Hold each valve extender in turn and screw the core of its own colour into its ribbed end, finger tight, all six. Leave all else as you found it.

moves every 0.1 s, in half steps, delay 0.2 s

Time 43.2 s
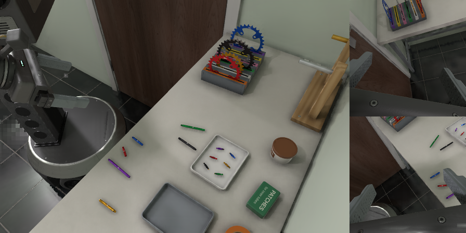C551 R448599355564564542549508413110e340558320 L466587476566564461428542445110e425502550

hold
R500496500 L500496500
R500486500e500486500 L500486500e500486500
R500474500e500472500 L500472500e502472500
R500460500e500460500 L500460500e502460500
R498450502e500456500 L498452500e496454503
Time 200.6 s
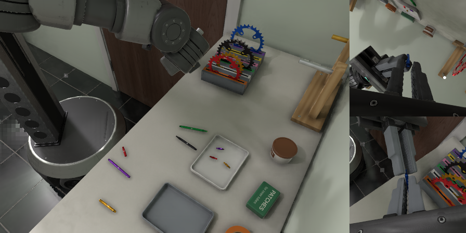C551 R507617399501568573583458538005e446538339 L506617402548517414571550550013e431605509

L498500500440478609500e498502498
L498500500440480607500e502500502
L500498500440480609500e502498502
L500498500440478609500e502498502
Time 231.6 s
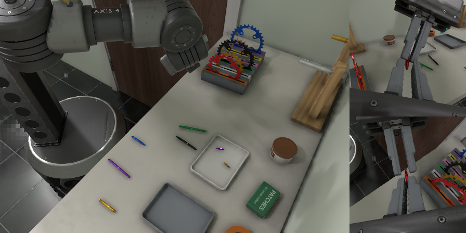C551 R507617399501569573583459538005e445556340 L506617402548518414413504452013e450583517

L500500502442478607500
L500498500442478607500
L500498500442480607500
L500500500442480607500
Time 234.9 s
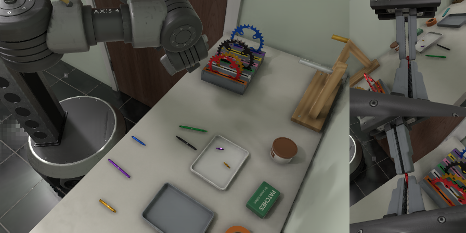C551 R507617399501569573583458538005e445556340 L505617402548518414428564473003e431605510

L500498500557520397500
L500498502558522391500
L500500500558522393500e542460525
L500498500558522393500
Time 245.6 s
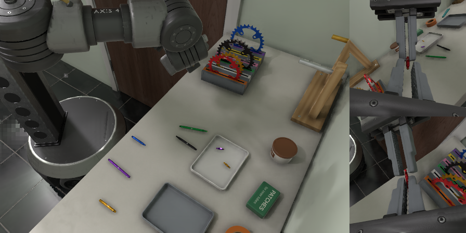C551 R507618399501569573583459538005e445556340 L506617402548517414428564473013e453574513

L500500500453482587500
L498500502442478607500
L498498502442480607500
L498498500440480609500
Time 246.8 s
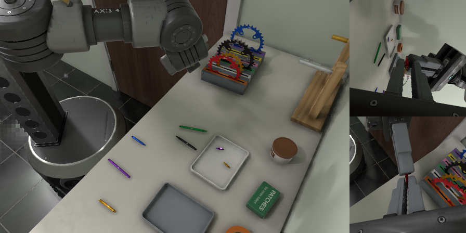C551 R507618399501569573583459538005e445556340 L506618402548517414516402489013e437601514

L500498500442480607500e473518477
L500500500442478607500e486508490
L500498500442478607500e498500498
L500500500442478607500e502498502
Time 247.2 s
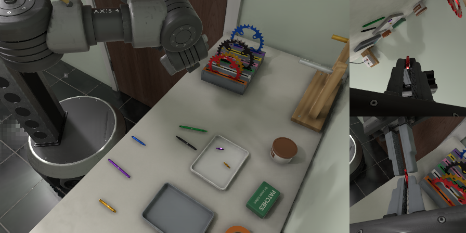C551 R507617399501569573583458538005e445556340 L506617402547517414572436527013e431605510

L500500502442478607500e500500502
L500500502440478607500e498502500
L498500500440480609500e498502498
L500498500442480607500e502500500
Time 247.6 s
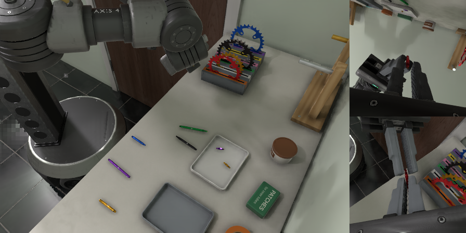C551 R507618399501569573583459538005e445555340 L506617402549517414581529551013e431605509

L500498500440478609500e502498502
L500498500442478607500e502498502
L498500500442480607500e500500500
L500500500440478609500e500502498
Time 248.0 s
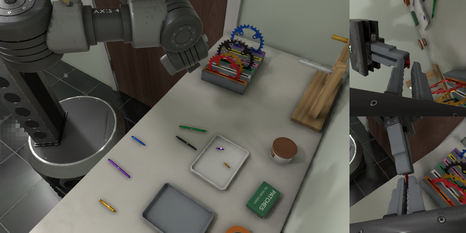C551 R507617399501569573583458538005e445556340 L506617402549517414533587536013e431605509

L500500500440478609500e502500502
L500500500440478609500e500498500
L500500502445480600487e498500500
L498500500464488563500
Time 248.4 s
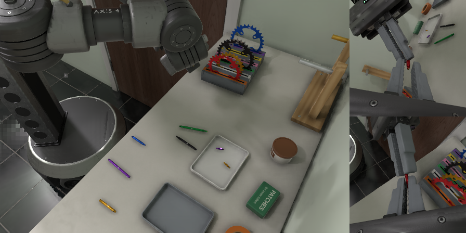C551 R507617399501569573583458538005e445556340 L506617402549518414449585488013e431605509

L498500500485494526500e500500502
L500498500
hold
hold
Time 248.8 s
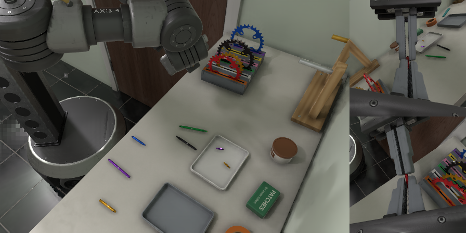C551 R507617399501569573583459538005e445555340 L506617402549518415428564472003e430605509

hold
L500500500524510456500e505498503
L500500500547518413500
L500498500558522393500
L500498502558522393500e540466529
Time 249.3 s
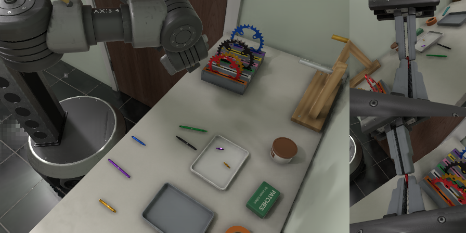C551 R507617399501568573583458538005e445556340 L506617402548518414435573478003e431605510

L500498502558522393500
L500500500558522393500e541458519
L500498500558520393500
L500498500558522393500e538452509
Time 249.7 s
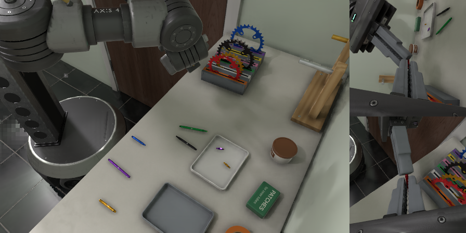C551 R507617399501568573583458538005e445556340 L506617402548517414515595527003e441597516

L500498500558522391500
L500498500558522391500e532448498
L498500500558522391500
L500498500558522393500e527444488
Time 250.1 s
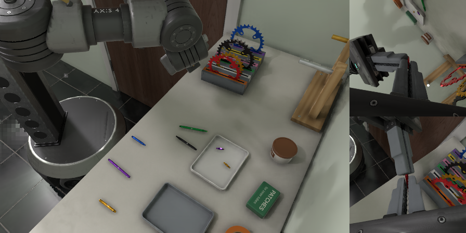C551 R507617399501568573583458538005e445555340 L506617402548517414571549550003e446589517

L498500498558522391500
L500498498558520391500
L498500500558520393500e512466486
L500498500558520393500e507480493
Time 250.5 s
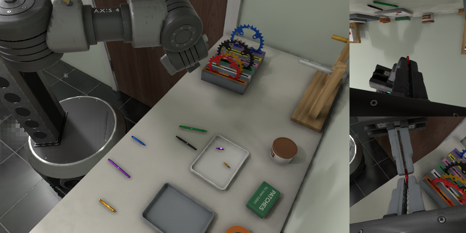C551 R507617399501569573583459538005e445555341 L506618402548517414581453536003e452576514

L498498500558522393500e504494497
L500498500558522393500e500500502
L500500500558522393500e500500500
L498500500558522391500e500500500
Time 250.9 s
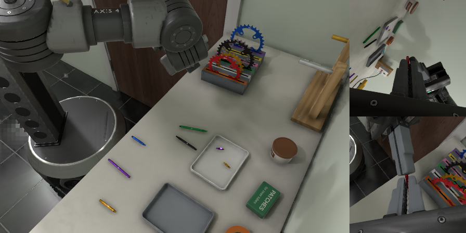C551 R507617399501568573583459538005e445555340 L506617402548518414525403494003e453574513

L498500500558522391500e500500500
L500500500558522393500e500502500
L500500500558522391500e498504502
L500500500558522391500e498502500
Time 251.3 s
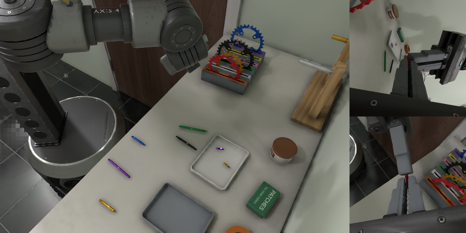C551 R507618399501569573583459538005e445556340 L506617402548518414450425457003e453574513

L500500500560522391500e498502500
L500498500560522391500e500498500
L498500500558522391500e500500500
L500500500553520400510e498502500
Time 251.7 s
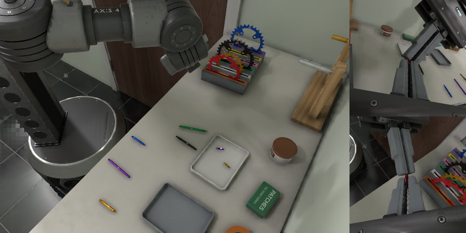C551 R507617399501569573583459538005e445555340 L506617402548518414413504452003e453574513

L500500500535514435500
L500498500515506474500
hold
hold
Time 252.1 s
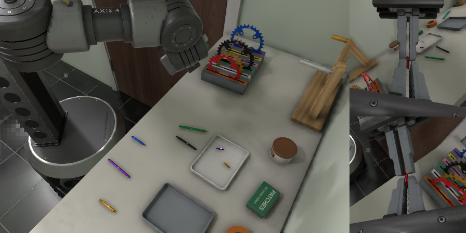C551 R507617399501569573583458538005e445555340 L506618402548518414427562472013e453574512

L500500502500500500500
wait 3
L500500500478490543500
L500500500453482587500
L498500502440478607500
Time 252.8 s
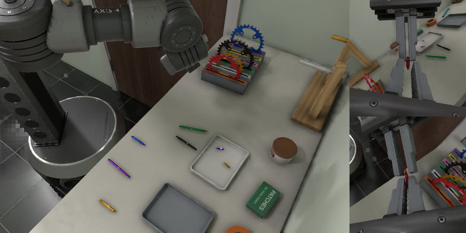C551 R507618399501569573583459538005e445555340 L506617402548518414427562472013e453575513

L498498500440478607500
L498500500442478607500
L498500500442480607500
L500500500442480607500
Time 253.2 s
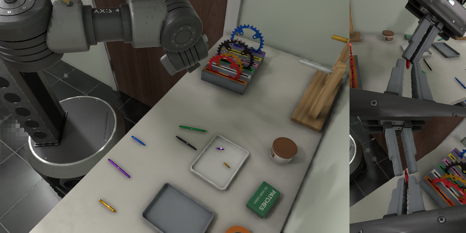C551 R507617399501569573583459538005e445555340 L506617402548518414416481449013e448586516

L502498502442478607500
L500498500440478609500
L498500500440478609500
L498500500442478607500
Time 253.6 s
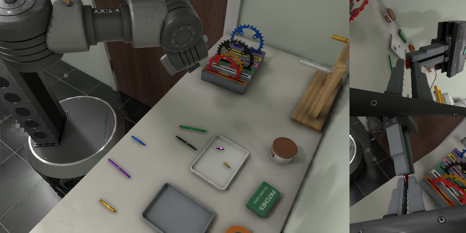C551 R507618399501569573583459538005e445555340 L506617402548518414467413464013e441596516

L500500500442478607500
L500500500442478607500
L500498500440478609500e473520477
L500498500442480607500e488508489
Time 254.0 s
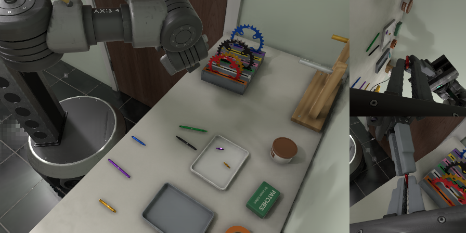C551 R507617399501569573583459538005e445555340 L506618402548517414543410506013e432604510

L500498500442480607500e498500498
L500500502442478609500e500500502
L500500502442478607500e500500502
L500500500442478607500e500500502
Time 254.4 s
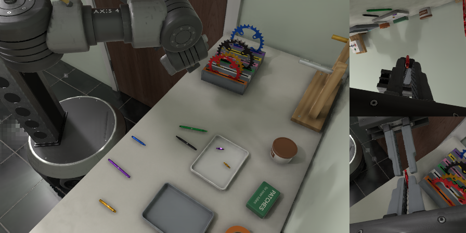C551 R507617399501569573583459538005e445556340 L506617402548517414585464540013e431605509

L500500500440478609500e500500498
L500500500440478609500e500500500
L500500500442478607500e500500502
L500498500442478607500e502500502
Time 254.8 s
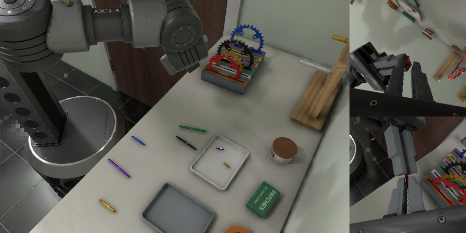C551 R507617399501569573583459538005e445555340 L506617402549517414565559548013e431605509

L500498500440480607500e502498502
L498500500440480607500e498500500
L498500502442478607500e500500500
L498500500442478609500e500500500
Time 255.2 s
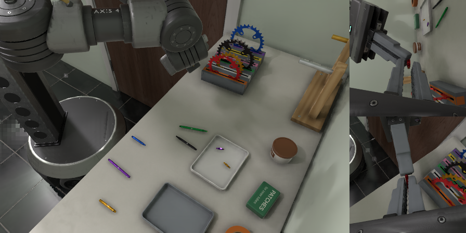C551 R507617399501569573583458538005e445555340 L506617402549517414495598517013e431605509

L500500500443480603487e500500500
L500500500463486566500
L500500500485494526500
L500498500
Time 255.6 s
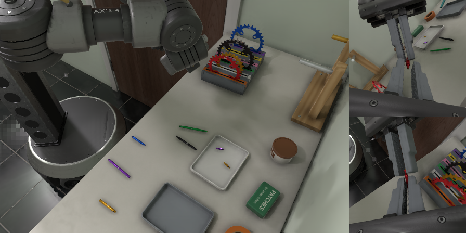C551 R507618399501569573583459538005e445556340 L506618402548518414431568475013e431605509

hold
hold
hold
R500500500500500500510
